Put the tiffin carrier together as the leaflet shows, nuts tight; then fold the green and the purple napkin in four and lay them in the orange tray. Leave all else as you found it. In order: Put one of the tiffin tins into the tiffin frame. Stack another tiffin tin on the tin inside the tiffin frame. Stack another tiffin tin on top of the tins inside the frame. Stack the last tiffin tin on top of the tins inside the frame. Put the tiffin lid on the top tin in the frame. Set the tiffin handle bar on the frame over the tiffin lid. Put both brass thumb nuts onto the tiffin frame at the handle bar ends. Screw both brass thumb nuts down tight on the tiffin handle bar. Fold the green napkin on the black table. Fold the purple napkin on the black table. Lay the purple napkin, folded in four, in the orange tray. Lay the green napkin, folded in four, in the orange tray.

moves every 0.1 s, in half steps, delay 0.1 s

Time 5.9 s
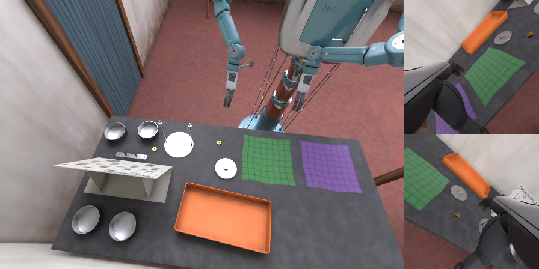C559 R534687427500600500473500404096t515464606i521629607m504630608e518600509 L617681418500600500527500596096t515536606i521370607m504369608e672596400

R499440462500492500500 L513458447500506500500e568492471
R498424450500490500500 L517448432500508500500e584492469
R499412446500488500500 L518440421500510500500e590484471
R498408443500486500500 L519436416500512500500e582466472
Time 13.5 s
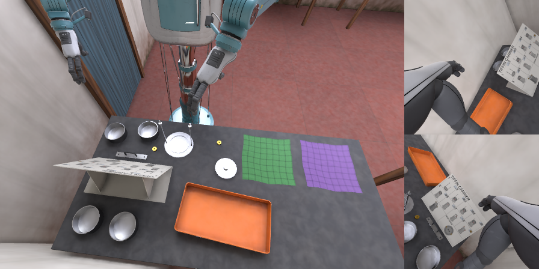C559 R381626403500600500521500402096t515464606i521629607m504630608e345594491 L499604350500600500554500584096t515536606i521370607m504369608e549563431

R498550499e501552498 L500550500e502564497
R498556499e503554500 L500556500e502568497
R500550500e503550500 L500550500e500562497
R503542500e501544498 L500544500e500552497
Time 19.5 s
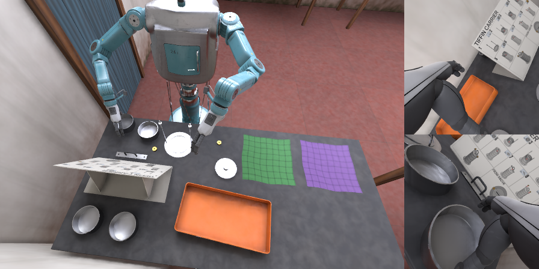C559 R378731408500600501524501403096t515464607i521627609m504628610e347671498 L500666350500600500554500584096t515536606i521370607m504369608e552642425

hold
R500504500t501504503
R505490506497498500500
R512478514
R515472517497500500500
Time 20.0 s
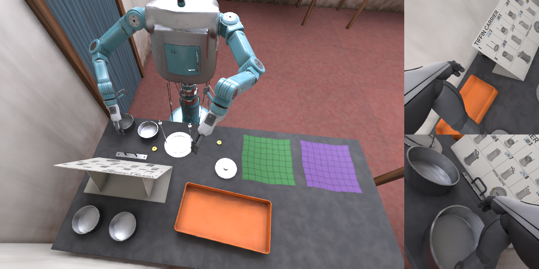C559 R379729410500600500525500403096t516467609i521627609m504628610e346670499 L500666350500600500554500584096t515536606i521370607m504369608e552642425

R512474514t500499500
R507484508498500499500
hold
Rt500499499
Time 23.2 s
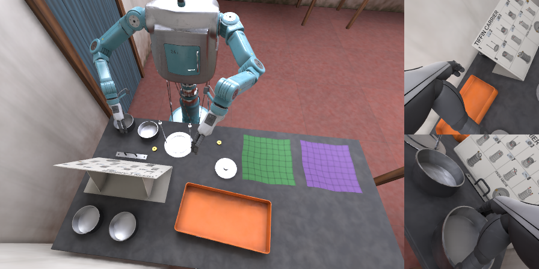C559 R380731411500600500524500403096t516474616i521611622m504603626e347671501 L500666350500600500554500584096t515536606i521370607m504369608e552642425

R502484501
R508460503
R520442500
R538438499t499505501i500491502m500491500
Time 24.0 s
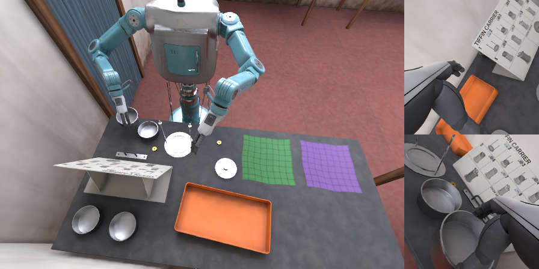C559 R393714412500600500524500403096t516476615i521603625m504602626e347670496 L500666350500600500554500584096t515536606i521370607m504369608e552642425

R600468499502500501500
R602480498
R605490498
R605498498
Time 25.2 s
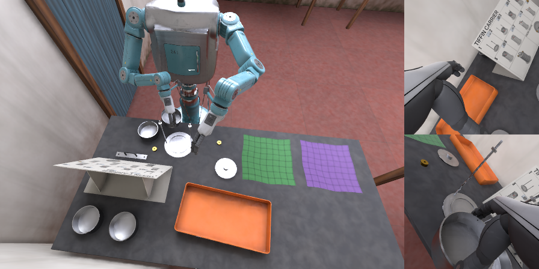C559 R459718412499600502522502402096t516475616i521604625m504603625e394692468 L500665350500600500554500584096t515536606i521370607m504369608e552642425

R546536500e536510502
R532524502e524506501
R516512502
hold
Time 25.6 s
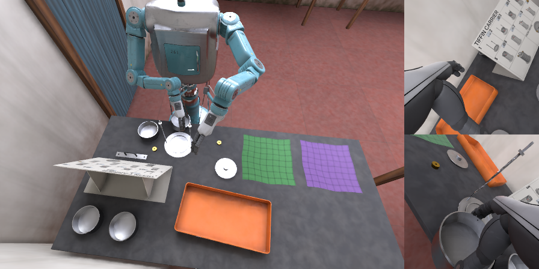C559 R467724412499600502522502402096t516475616i521604625m504603625e399693469 L500666350500600500554500584096t515536606i521370607m504369608e552642425

hold
R498498499
hold
R498500499500502500500
R497500490498502496500
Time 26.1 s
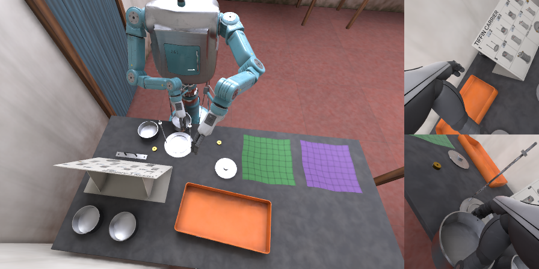C559 R468725412499600502522502402096t516475616i521604625m504603625e400693469 L500666350500600500554500584096t515536606i521370607m504369608e552642425

R497498475496500492500
R493498457493500487500
R491496443492500481500
R490496437490502480500
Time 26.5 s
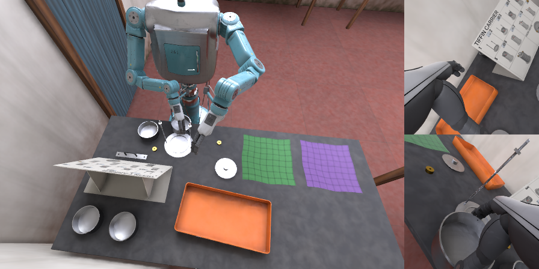C559 R467724404509600498521496402096t516475616i521604625m504603625e397693468 L500666350500600500554500584096t515536606i521370607m504369608e552642425

R490498434492502481500
R490500437494500485500
R492500438495500491500
R494500442496500495500
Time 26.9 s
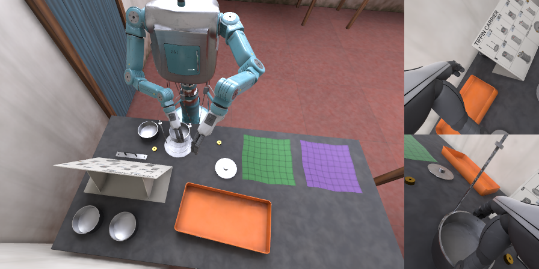C559 R466724391519598494520490403096t516475616i521604625m504603625e397691466 L500666350500600500554500584096t515536606i521370607m504369608e552642425

R494502445
R494502452498500499500e508480473
R494502462e507482478
R497502475e505490486
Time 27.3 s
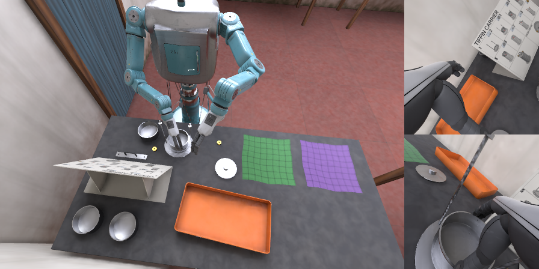C559 R465725380521598493520489403096t516475616i521604625m504603625e399687461 L500666350500600500554500584096t515536606i521370607m504369608e552642425

Re504496495
hold
Ri499494502m501491501
hold
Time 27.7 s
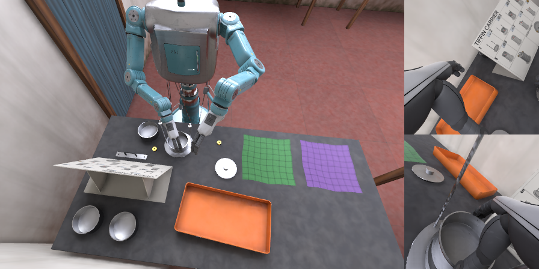C559 R465725378521598493520488403096t516475616i521604625m504603625e400686459 L500666350500600500554500584096t515536606i521370607m504369608e552642425

R499502504498500499500
R501506511497500498500
R503510512
R502512507500500497500
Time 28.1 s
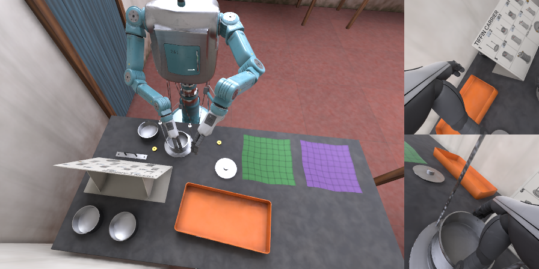C559 R465726380522597491520487403096t516475616i521604625m504603626e399687461 L500666350500600500554500584096t515536606i521370607m504369608e552642425

R502510501
R498512499500500500500
R500512500
R500510500
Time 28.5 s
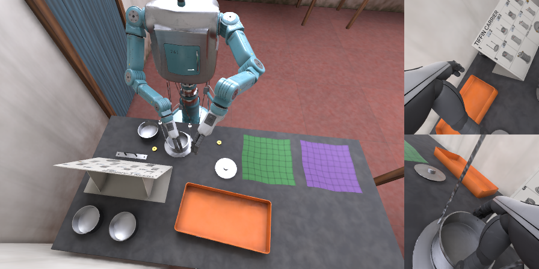C559 R465728380523597491520486403096t516475616i521604625m504603626e400688461 L500666350500600500554500584096t515536606i521370607m504369608e552642425

R499512502
hold
hold
R500498500
R500488500
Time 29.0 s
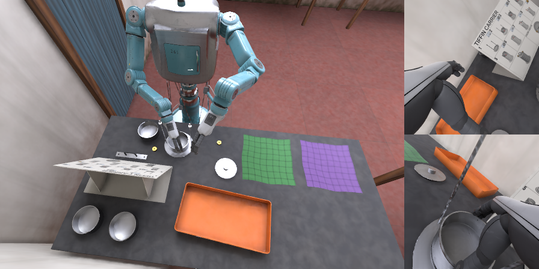C559 R465728380523597491520486403096t516475616i521605625m504603626e400688461 L500666350500600500554500584096t515536606i521370607m504369608e552642425

R500484500
R500484500
R502490501502500501500
hold
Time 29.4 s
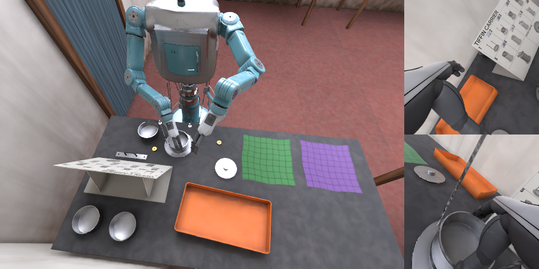C559 R465725380522597492520487403096t516475616i521604625m504603626e399687461 L500666350500600500554500584096t515536606i521370607m504369608e552642425

hold
hold
R498502499498498499500
R498506499
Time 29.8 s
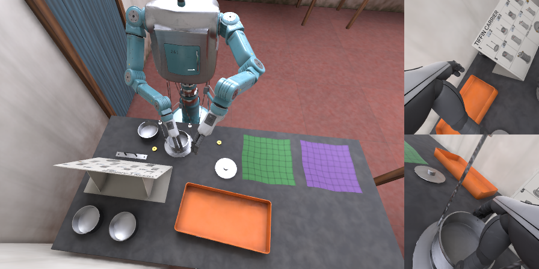C559 R465725380522597492520487403096t516475616i521604625m504603626e399687461 L500666350500600500554500584096t515536606i521370607m504369608e552642425

R498508499498500499500
R500510500
R500510500
R500510500
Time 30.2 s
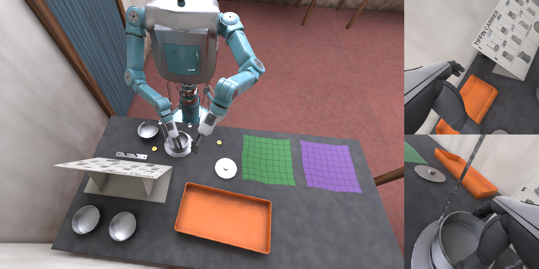C559 R465727379523597491520486403096t516475616i521604625m504603626e399688461 L500666350500600500554500584096t515536606i521370607m504369608e552642425

R500510500
R500510500
R499510502
hold
hold
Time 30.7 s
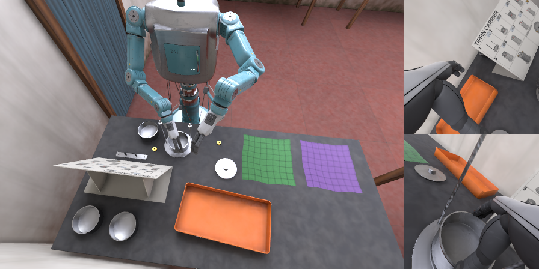C559 R465728379523597491520486403096t516475616i521605625m504603626e400688461 L500666350500600500554500584096t515536606i521370607m504369608e552642425

R499498502
R500488500
R500482500499500502500
R500482500
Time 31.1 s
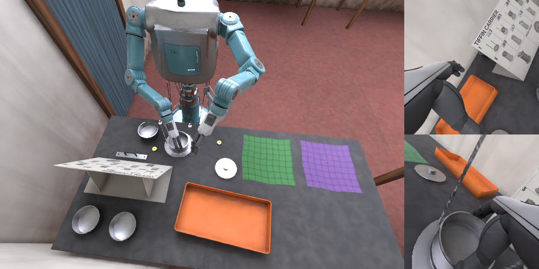C559 R465727379523597491520486403096t516475616i521604625m504603626e400688461 L500666350500600500554500584096t515536606i521370607m504369608e552642425

R500490500
Ri499495501m500490500
hold
hold
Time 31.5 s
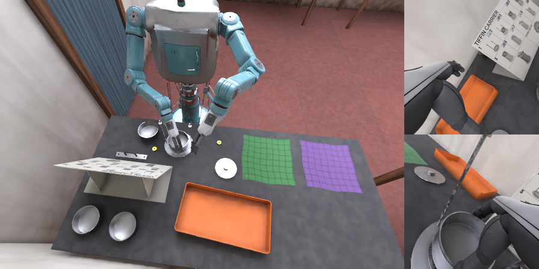C559 R465725379522597491521486403096t516475616i521604625m504603626e399687461 L500666350500600500554500584096t515536606i521370607m504369608e552642425

R499502502501500498500
R499506502501500496500
R499510502
R500512500501500498500
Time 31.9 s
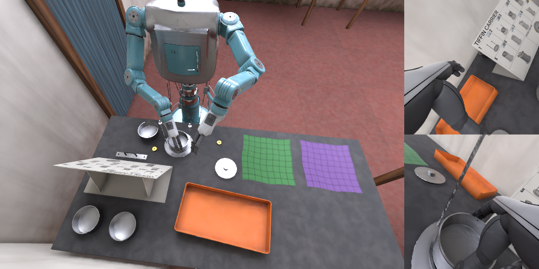C559 R465726380524597491520486403096t516475616i521603625m503602626e399688462 L500666350500600500554500584096t515536606i521370607m504369608e552642425

R500512500
R502510501
R500510500
R500512500
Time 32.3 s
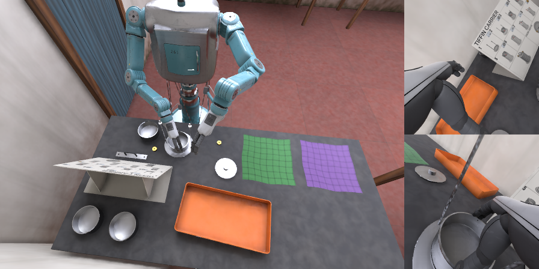C559 R465728380525597491520486403096t516475615i520603625m503602625e399688462 L500665350500600500554500584096t515536606i521370607m504369608e552642425

R499512502
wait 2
R500506500t499503501i500499500m500496500
R500500500t500499500i500501500m500500501
R502498501t500499499m500501500
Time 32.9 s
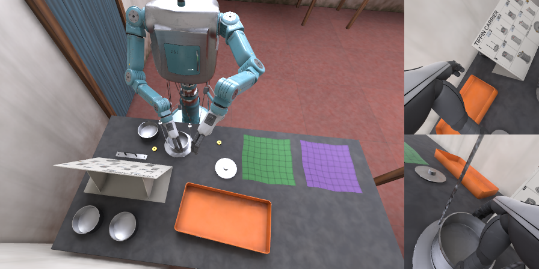C559 R465728380524597491520486403096t516474615i520604625m503603626e400688462 L500666350500600500554500584096t515536606i521370607m504369608e552642425

R500496500t500498499i500502499m500502500
R500490500t500498498i500502499m500502500
R500482500i500504498m500503499
R499470502t500495495i500515492m500512493e490490490
